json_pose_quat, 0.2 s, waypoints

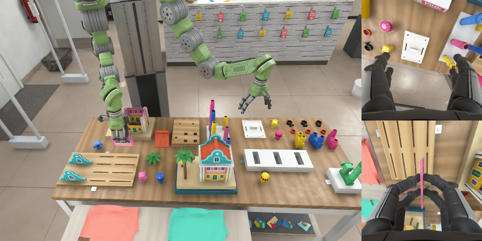R 495 -165 163, 11 -3 -99, -96 25 -12, 0, tips 19 -5 146, 18 9 146, -18 8 146, -18 -6 146. L 464 538 202, 0 0 -100, 0 -100 0, 126, tips 18 74 147, 18 -74 147, -18 -74 147, -18 74 147. Base. Camera 1311 1 986, -73 12 -68, 20 98 -4
{"right": {"position": [0.495, -0.165, 0.163], "rotation": [0.035, -0.610, 0.790, -0.046], "gripper": 0.000, "thumb": [0.019, -0.005, 0.146], "index": [0.018, 0.009, 0.146], "middle": [-0.018, 0.008, 0.146], "ring": [-0.018, -0.006, 0.146]}, "left": {"position": [0.464, 0.538, 0.202], "rotation": [0.001, 1.000, 0.000, 0.000], "gripper": 0.126, "thumb": [0.018, 0.074, 0.147], "index": [0.018, -0.074, 0.147], "middle": [-0.018, -0.074, 0.147], "ring": [-0.018, 0.074, 0.147]}, "base": [0.000, 0.000, 0.000]}

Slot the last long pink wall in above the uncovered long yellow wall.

{"right": {"position": [0.447, -0.150, 0.187], "rotation": [0.024, -0.611, 0.791, -0.036], "thumb": [0.019, 0.010, 0.137], "index": [0.018, -0.015, 0.133], "middle": [-0.018, -0.014, 0.133], "ring": [-0.018, 0.017, 0.133]}}
